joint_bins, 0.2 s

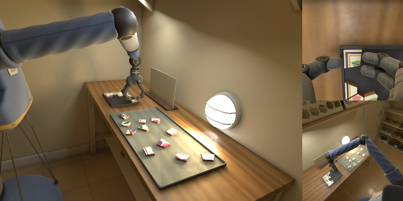R joints 107 6 -112 89 -70 17 -12, 773 126 34, 0 0 -100, -100 -9 0, 38, tips 0 -32 158, 15 29 161, -15 29 161. Torso joints 516. Base. Camera 472 -1061 519, 32 87 -37, 95 -31 7

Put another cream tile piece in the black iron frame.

136 136 126 140 130 130 112 65 128 128 128 128 128 127 128 128 128 128 128 128 128
